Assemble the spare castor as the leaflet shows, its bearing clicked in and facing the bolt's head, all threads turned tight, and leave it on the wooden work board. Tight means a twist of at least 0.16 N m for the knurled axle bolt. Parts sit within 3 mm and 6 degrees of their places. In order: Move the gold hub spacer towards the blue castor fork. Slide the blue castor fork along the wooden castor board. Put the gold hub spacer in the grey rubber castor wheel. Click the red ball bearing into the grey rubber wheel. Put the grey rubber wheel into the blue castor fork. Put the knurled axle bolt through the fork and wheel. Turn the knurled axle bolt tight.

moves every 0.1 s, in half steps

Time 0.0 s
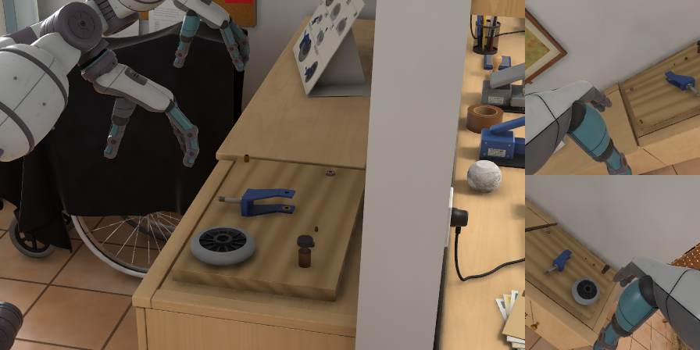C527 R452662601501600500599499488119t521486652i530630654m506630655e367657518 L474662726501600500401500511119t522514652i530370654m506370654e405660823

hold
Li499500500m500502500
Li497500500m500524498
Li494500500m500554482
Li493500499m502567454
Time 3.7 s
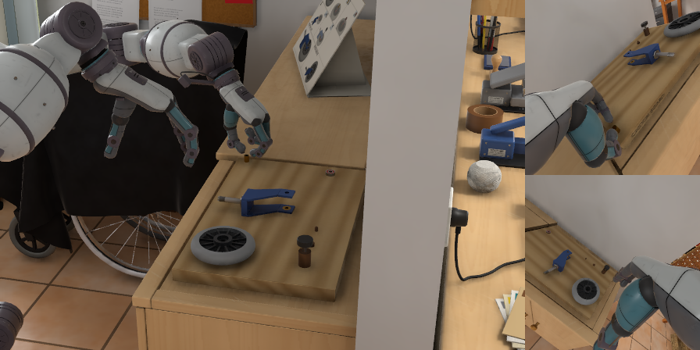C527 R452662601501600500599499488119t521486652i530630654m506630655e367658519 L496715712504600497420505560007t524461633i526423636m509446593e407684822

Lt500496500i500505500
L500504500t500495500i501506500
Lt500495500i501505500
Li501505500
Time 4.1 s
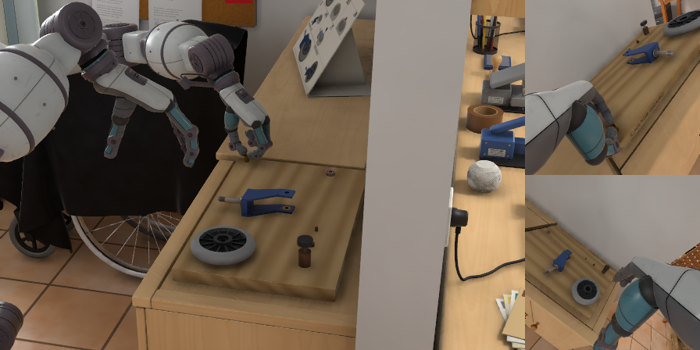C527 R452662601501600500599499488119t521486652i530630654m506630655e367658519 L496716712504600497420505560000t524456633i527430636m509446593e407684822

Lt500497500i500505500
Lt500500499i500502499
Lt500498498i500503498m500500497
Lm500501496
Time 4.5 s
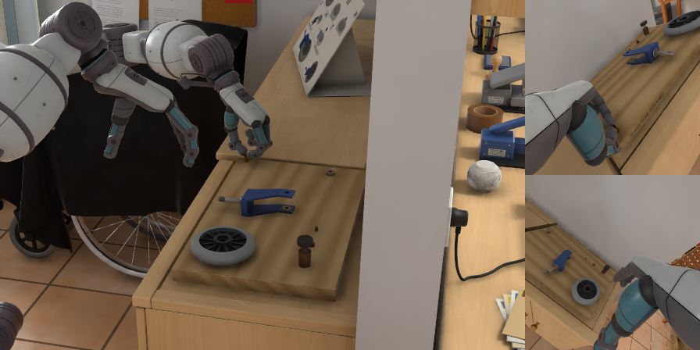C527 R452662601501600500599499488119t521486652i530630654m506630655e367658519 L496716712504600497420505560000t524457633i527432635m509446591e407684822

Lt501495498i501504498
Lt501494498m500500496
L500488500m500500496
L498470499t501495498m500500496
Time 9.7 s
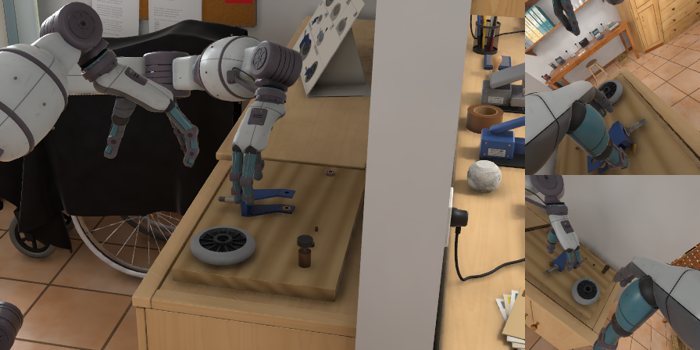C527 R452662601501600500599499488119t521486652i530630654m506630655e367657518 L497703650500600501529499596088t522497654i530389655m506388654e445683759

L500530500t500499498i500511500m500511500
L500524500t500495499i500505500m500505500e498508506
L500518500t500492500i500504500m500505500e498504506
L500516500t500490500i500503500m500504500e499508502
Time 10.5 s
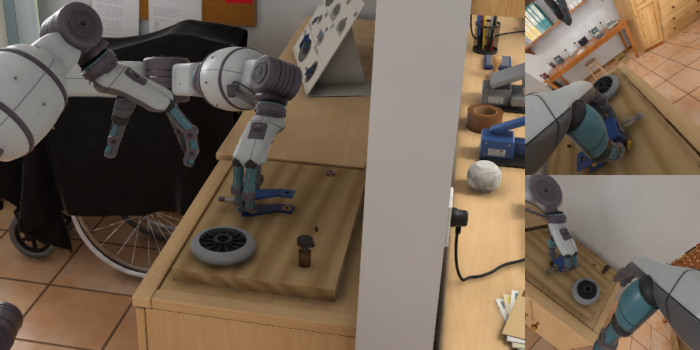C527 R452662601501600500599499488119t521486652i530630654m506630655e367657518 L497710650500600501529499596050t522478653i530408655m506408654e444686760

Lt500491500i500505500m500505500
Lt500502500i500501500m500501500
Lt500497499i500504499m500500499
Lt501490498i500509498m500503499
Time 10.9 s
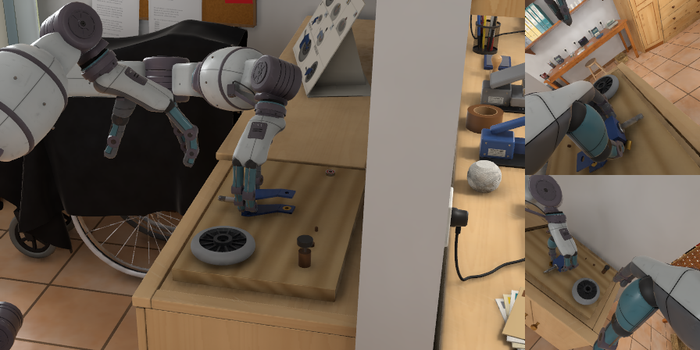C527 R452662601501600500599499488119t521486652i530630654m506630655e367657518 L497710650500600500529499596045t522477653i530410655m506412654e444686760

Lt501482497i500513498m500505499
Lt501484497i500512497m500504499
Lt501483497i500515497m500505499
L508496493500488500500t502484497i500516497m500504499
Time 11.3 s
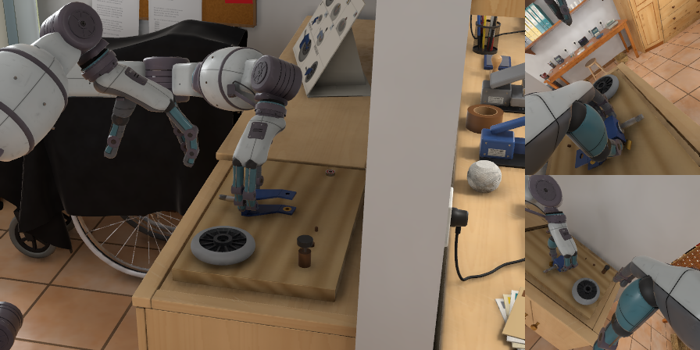C527 R452662601501600500599499488119t521486652i530630654m506630655e367657518 L497710650500600500528500596039t520473652i530411655m506417653e444686760

L518490486500472500500t503484497
L527490478500458500500
L531492473500448500500
L534494473500444497500e501482506
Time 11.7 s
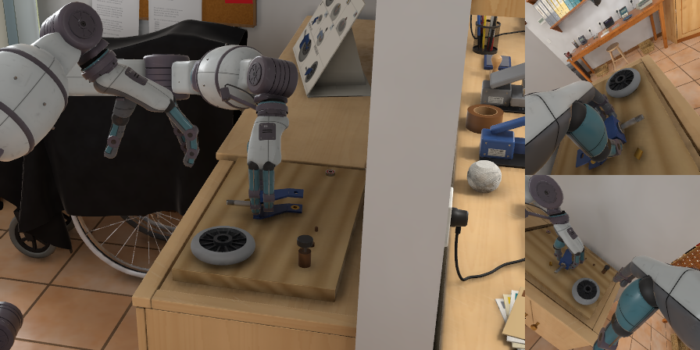C527 R452662601501600500599499488119t521486652i530630654m506630655e367657518 L503708645499600501495499600038t520473653i531411655m506418653e445685760

L535496471500444497500e499476507
L535498471498444499500
L535496471498442499500
L534496473500444497500t504484497i498516496m500501500
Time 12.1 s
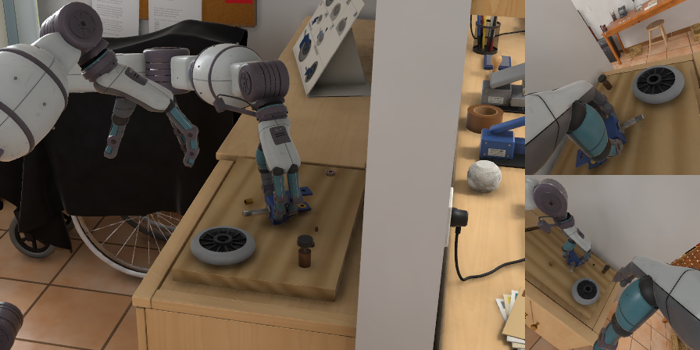C527 R452662601501600500599499488119t521486652i530630654m506630655e367657519 L510708639499600501454499589038t520473653i531411655m506418653e445680759

L531498473500448497500
L524500478500462497500
L514506488500478497500
L506506495
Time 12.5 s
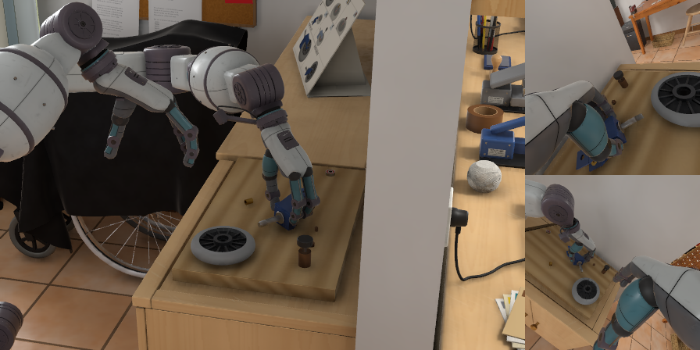C527 R452662601501600500599499488119t521486652i530630654m506630655e367657518 L515709635499600500435499576038t521473653i529411655m506419653e446678755

L501506498t503487498i500513497
L500504500t501494499i500506499
L500504500t499500500i500499500m500499500
L500502500t500501500
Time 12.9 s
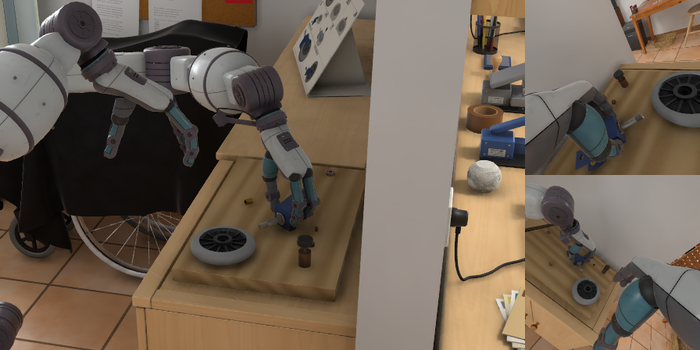C527 R452662601501600500599499488119t521486652i530630654m506630655e367657519 L515710635500600500435500576040t521475653i530410655m506418653e446678755

L500500500i500499500m500498500
Lt501500500i500499500m500498500
Lt500502500i500498500m500497500
Lt500506500i500494500m500492501
Lt500510500i500492500m500486501
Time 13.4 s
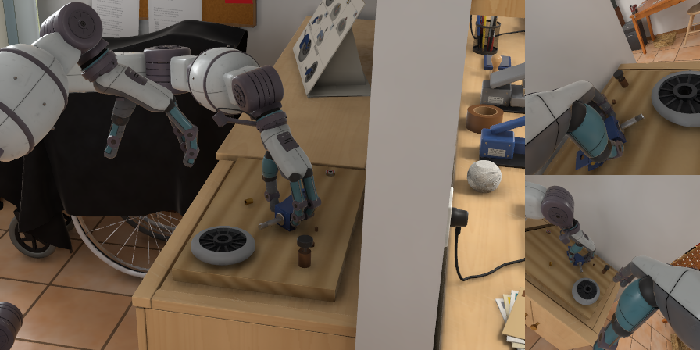C527 R452662601501600500599499488119t521486652i530630654m506630655e367657518 L515710635500600500435500576047t521478653i530407655m506414653e446678755

Lt500510500i500492500m500485501
Lt500505500
Lt500501500
hold
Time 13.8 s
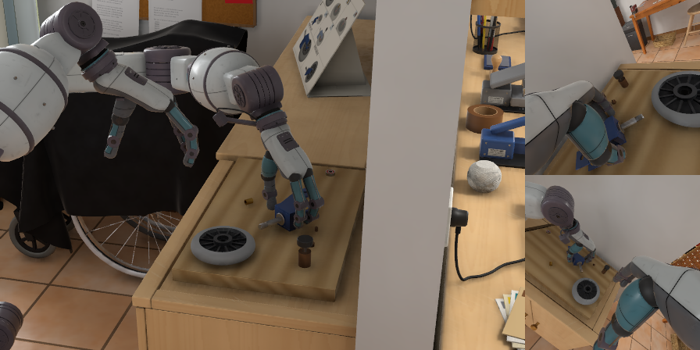C527 R452662601501600500599499488119t521486652i530630654m506630655e367657518 L515710635500600500435500576066t521486653i530399655m506400654e446678755

L500488500
L501474498e500476500
L500460497e501470496
L498452499
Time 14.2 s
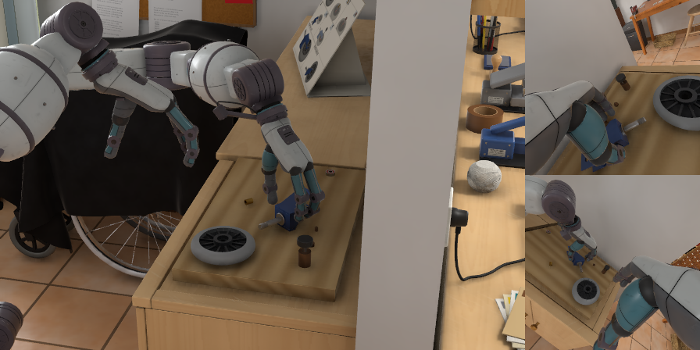C527 R452662601501600500599499488119t521486652i530630654m506630655e367657518 L515705635500600500435500576066t521485653i530399655m506399654e446674755

L500456500
L501468498
L501480498
hold
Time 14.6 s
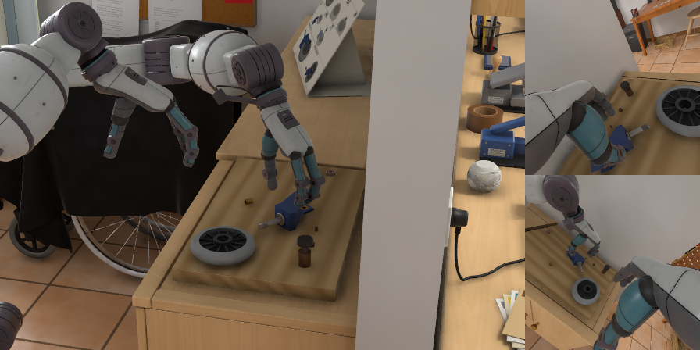C527 R452662601501600500599499488119t521486652i530630654m506630655e367657518 L515697635500600500435500576066t521485653i530399655m506399654e447671753

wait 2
Li500499500
Lt500505501i499493501m500510497
Lt500515502i496483501m501527482
Lt500521500i493477498m502544455
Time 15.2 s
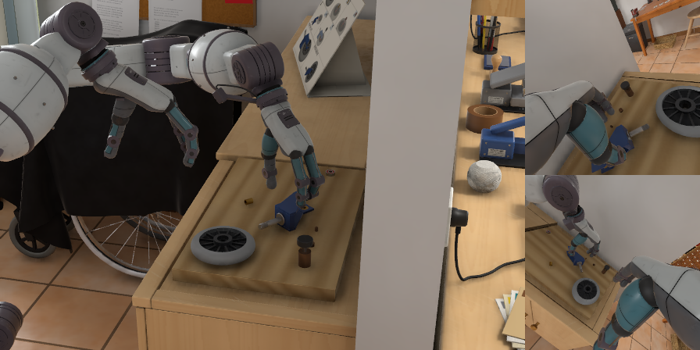C527 R452662601501600500599499488119t521486652i530630654m506630655e367657518 L515697635500600500435500576070t521491654i528391656m506411649e446671753

Lt500522498i493480497m502535448
Lt500515497m502517461
Lm501503482
Lm500500493
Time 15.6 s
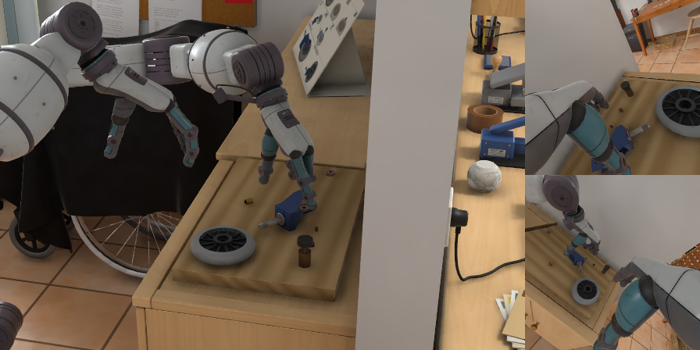C527 R452662601501600500599499488119t521486652i530630654m506630655e367657518 L515697635500600500435500576085t521513652i522371653m508446596e447671753

Lm500500497
hold
hold
hold
L489498514499502502500t500492502i500510502
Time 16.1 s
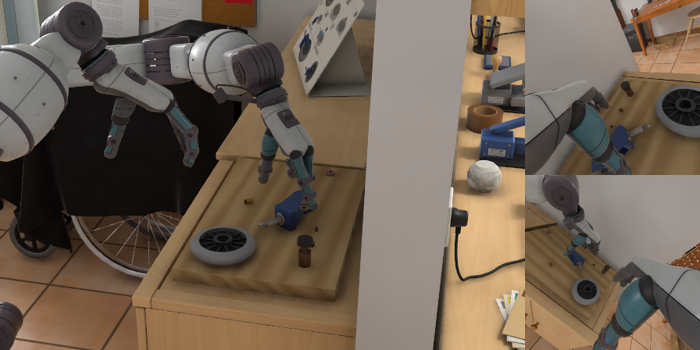C527 R452662601501600500599499488119t521486652i530630654m506630655e367657518 L515697635500600500435500576085t521514652i521371653m508446593e447671753

L474496533496504505500t500488502i500513502
L460496555494506508500t500486501i500515501
L450498570491508511500t500488500i500512500
L443508580490510513500t500491500i500511500e470524594
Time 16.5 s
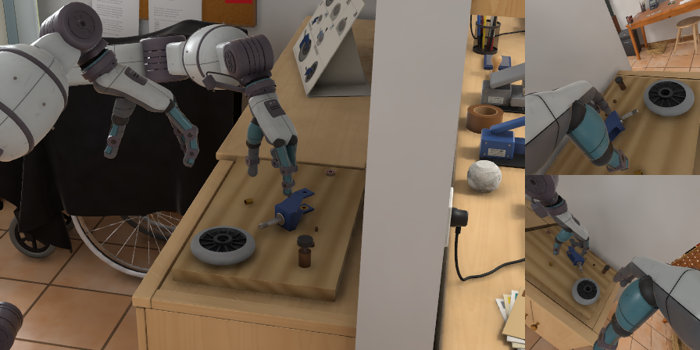C527 R452662601501600500599499488119t521486652i530630654m506630655e367657518 L505697647494600495439500579060t521498653i522389654m508446593e443675766

L440526580491512515500t500491500i500510497
L455546561491512515500t500491499i500510491
L473564538492510514500t501490493i502510486
L489560517496508512500t502490488i503509484
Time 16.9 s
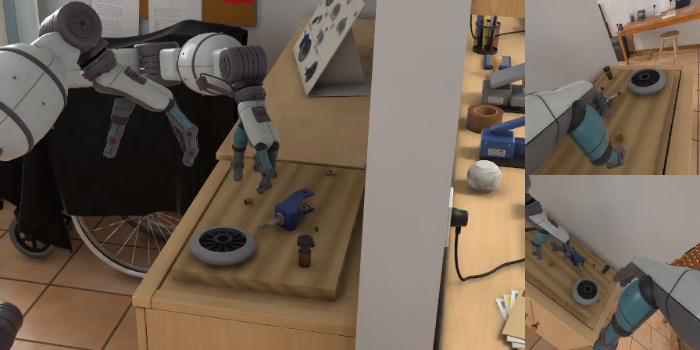C527 R452662601501600500599499488119t521486652i530630654m506630655e367657518 L496707659485598490445500583040t522485650i523404643m508446593e437684782

L498544506497506508500t502490483i503509489
L500522500i502509495
Lt500493491i501510499
L500500500t500492496i500505500
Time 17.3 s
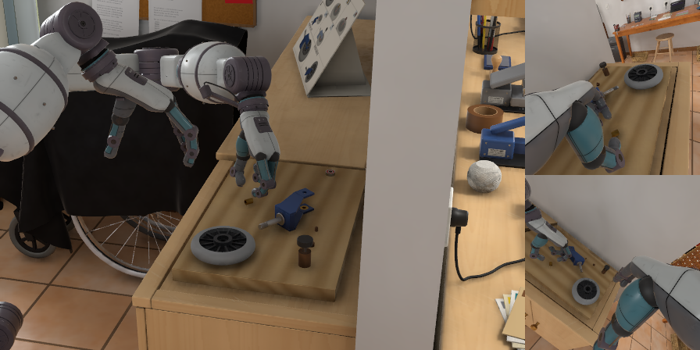C527 R452662601501600500599499488119t521486652i530630654m506630655e367657518 L496711659483598489447500585024t524475634i525416635m508446593e436688782

Lt500490498i500505500
Li500504500
Lt500497500
Lt500499500i500502500
Lt500498500
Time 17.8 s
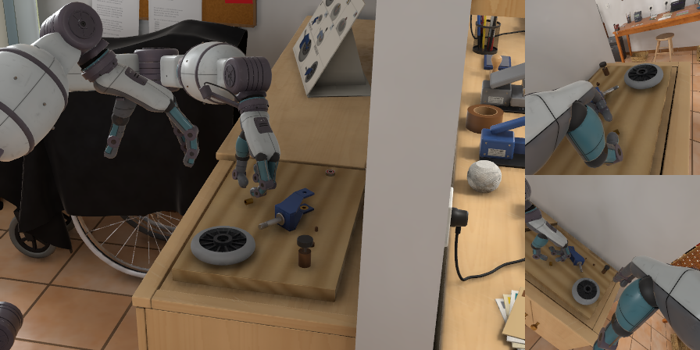C527 R452662601501600500599499488119t521486652i530630654m506630655e367657518 L496711659482598489447500585014t524467633i526420635m508446593e436688782

Lt500497500i500501500
L503510502498500499500t500496500
L505522506497500498500t501499499i501503499m500500499
L505528506494500498500t500501500i500501500m501500500e492514514
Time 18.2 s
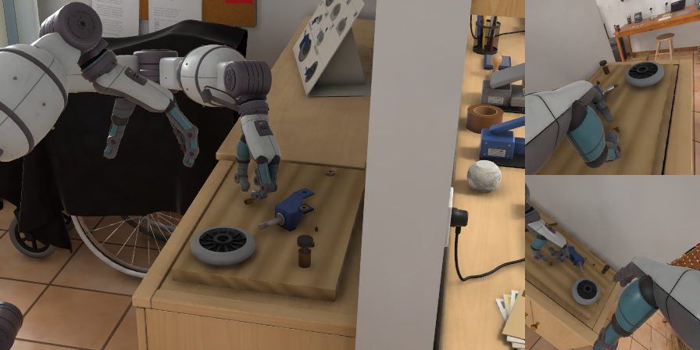C527 R452662601501600500599499488119t521486652i530630654m506630655e367657518 L497714660483598488447502585010t524464633i526422635m508446593e436690783

L502522504t500499500m500500501
L500516503497500498500t500497499i500503499m500500499
L500514500497498498500t500498500i500499500m500500499
L500512500m499500500
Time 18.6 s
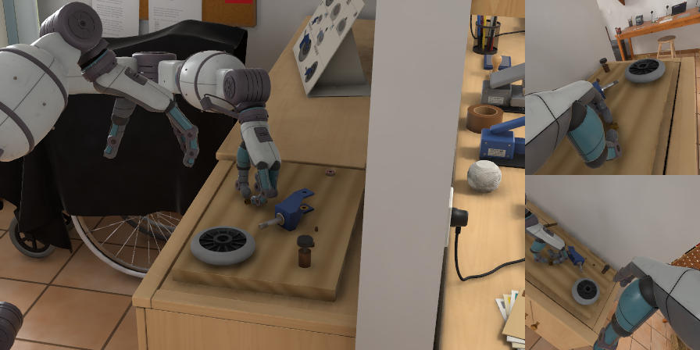C527 R452662601501600500599499488119t521486652i530630654m506630655e367657518 L497718660485598485446505584008t524462633i526423635m509446592e434692785

Lm500500501
hold
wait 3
L500502500
L500504500
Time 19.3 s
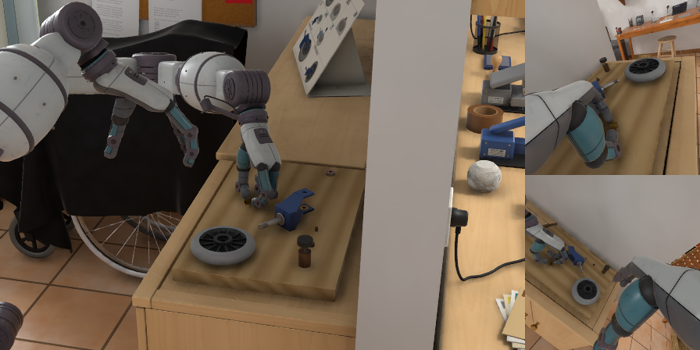C527 R452662601501600500599499488119t521486652i530630654m506630655e367657518 L498719660485598485446505584009t524462633i526421635m509446593e434692785

L498504499
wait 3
Lt500498500i500502500
Lt500495500i500505500
hold
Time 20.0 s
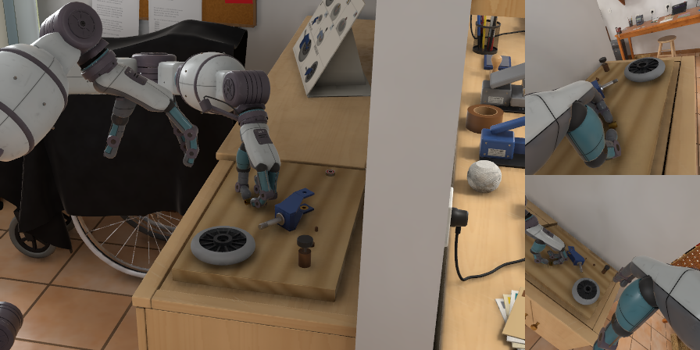C527 R452662601501600500599499488119t521486652i530630654m506630655e367657518 L497719660485598485446505584004t524460633i526424635m509446593e434693785

Li501505500
Lt500498500i500505500
Lt500498500i500505500
Lt500497500i500505500
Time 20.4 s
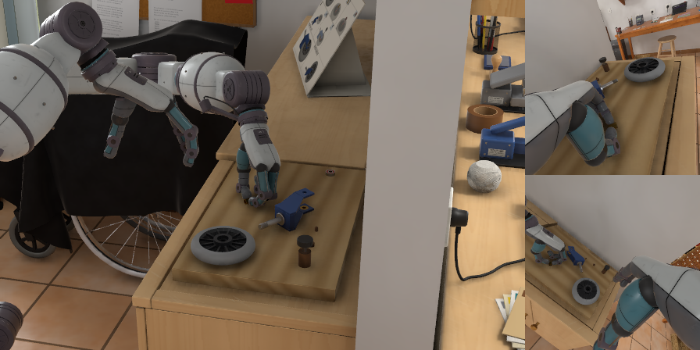C527 R452662601501600500599499488119t521486652i530630654m506630655e367657518 L497719660485598485446505584000t524457633i527429636m509446593e434693785

Lt500501500i500501500
L500504500t500499499i500502498m500500498
Lt501497498i501503497m500501496
L500502500i501503498
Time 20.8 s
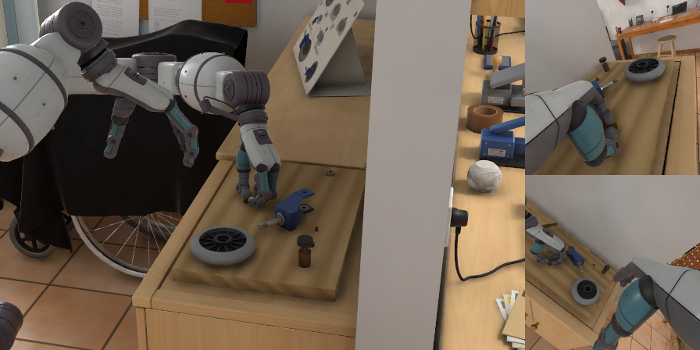C527 R452662601501600500599499488119t521486652i530630654m506630655e367657518 L497719660485598485446505584000t524457632i527431634m509446590e434693785

Lt501496499i501503499m500500496
Lm500500496
Lm500500496
Li500503499m500500496
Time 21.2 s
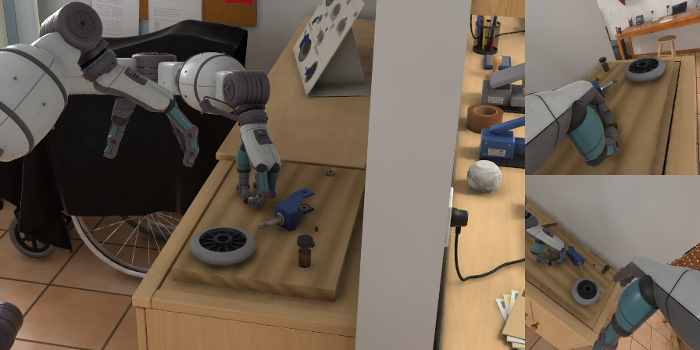C527 R452662601501600500599499488119t521486652i530630654m506630655e367657518 L497719660485598485446505584000t524457632i528431635m509446585e434693785

L500498500501500498500m500500496
L500492500502500494500
L500484500508500486500i500504499m500500496
L498484499519500472500
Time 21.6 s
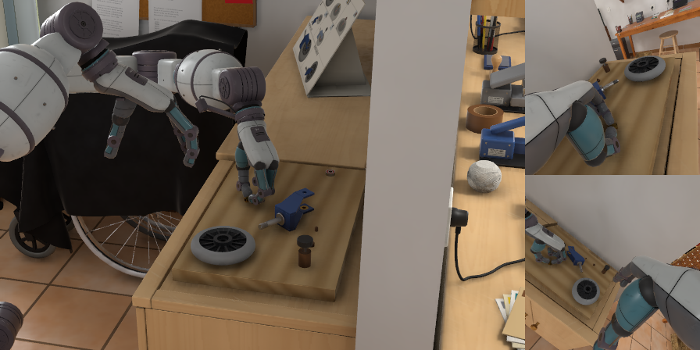C527 R452662601501600500599499488119t521486652i530630654m506630655e367657518 L498717660492599489446505584000t524456632i527431635m509446581e434691786

L495486496528500461500
L495490496532500456500t501496499i501504498m500498498
L497490498531500453500
L495492496531498453500e509462489
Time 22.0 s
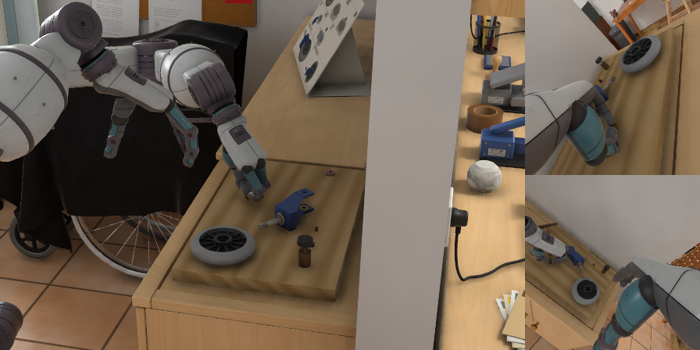C527 R452662601501600500599499488119t521486652i530630654m506630655e367657518 L498715660525596512447504585000t525456633i527431636m509444578e436683784

L495492496530498455500
L494490495533500455500
L492496494533500455500
L492500494533498455500
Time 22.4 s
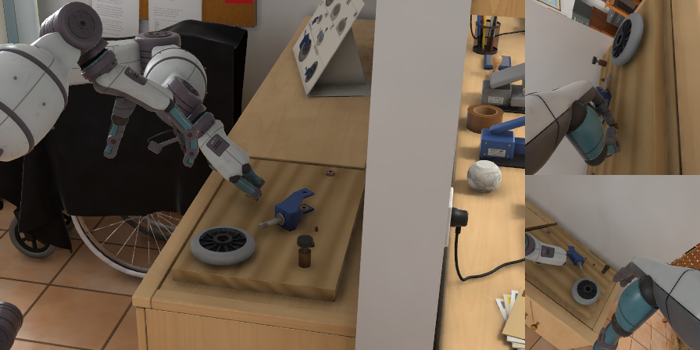C527 R452662601501600500599499488119t521486652i530630654m506630655e367657518 L499712660555577532447502585000t525456633i528431636m509444578e438678780

L492506494533498455500e516486467
L494508495533500455500e515488464
L495512496529500459500e513496467
L497516498519498472500e510504475
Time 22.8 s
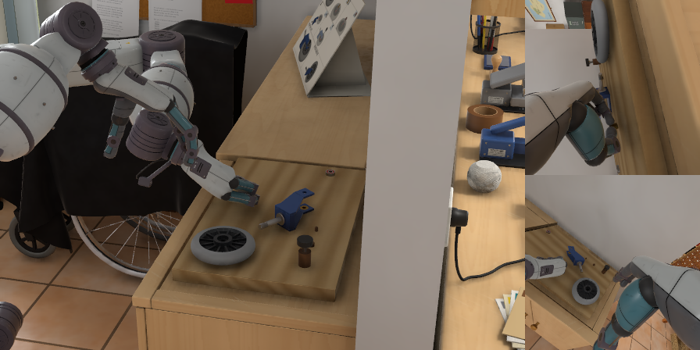C527 R452662601501600500599499488119t521486652i530630654m506630655e367657518 L498713660574549546447501585000t525456633i528431636m509444578e441676773

L497516498511498483500e506508482
L497512500e503504490
Lt500496499
Lt500497499i500503498m500500501
